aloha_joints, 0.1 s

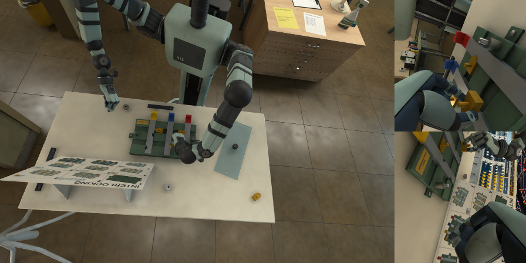R joints 153 27 -18 136 -32 15 -116, 457 -242 129, 57 -19 -80, 36 93 3, 0, tips 17 37 68, 14 41 105, 5 36 62, -8 34 56. L joints 117 8 10 81 -40 -61 -132, 466 85 61, 11 -32 -94, 92 39 -3, 10, tips 14 -23 104, 14 -55 105, 5 -38 53, -9 -36 47. Torso joints 733. Base. Camera 761 193 923, -42 -4 -91, -36 93 13
[2.036, 0.139, 0.167, 1.407, -0.694, -1.070, -2.300, 0.13, 0.014, -0.023, 0.104, 0.014, -0.055, 0.105, 0.005, -0.038, 0.053, -0.009, -0.036, 0.047, 2.672, 0.479, -0.317, 2.366, -0.554, 0.259, -2.017, 0.00, 0.017, 0.037, 0.068, 0.014, 0.041, 0.105, 0.005, 0.036, 0.062, -0.008, 0.034, 0.056, 0.733, 0.000, 0.000, 0.000]

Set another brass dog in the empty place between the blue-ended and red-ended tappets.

[1.996, 0.113, 0.167, 1.367, -0.711, -1.113, -2.334, 0.00, 0.015, -0.035, 0.101, 0.015, -0.043, 0.102, 0.005, -0.038, 0.053, -0.009, -0.036, 0.047, 2.742, 0.541, -0.456, 2.417, -0.572, 0.295, -2.125, 0.00, 0.017, 0.037, 0.068, 0.014, 0.040, 0.105, 0.006, 0.037, 0.063, -0.008, 0.033, 0.056, 0.733, 0.000, 0.000, 0.000]
